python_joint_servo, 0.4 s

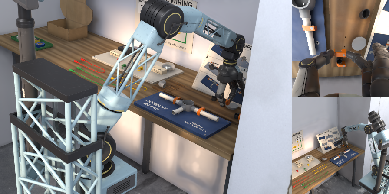R joints 21 25 18 93 -9 59 -2, 751 -94 82, 8 -1 -100, 100 2 8, 31, tips 0 -29 175, 30 99 175, 0 25 177, -30 100 175. Torso joints 296. Base. Camera -760 -1022 896, 66 62 -43, 71 -71 5
arm.servo_j([0.364, 0.433, 0.306, 1.616, -0.150, 1.031, -0.035])
arm.gripper.move(0.031)
arm.move_thumb(0.000, -0.029, 0.175)
arm.move_index(0.030, 0.099, 0.175)
arm.move_middle(0.000, 0.025, 0.177)
arm.move_ring(-0.030, 0.100, 0.175)
torso.move(0.296)
base.move(0.000, 0.000, 0.000)

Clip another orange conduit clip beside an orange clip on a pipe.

arm.servo_j([0.432, 0.295, 0.354, 1.820, -0.126, 0.981, -0.054])
arm.gripper.move(0.016)
arm.move_thumb(0.000, -0.021, 0.173)
arm.move_middle(0.000, 0.012, 0.173)
arm.move_ring(-0.030, 0.099, 0.175)
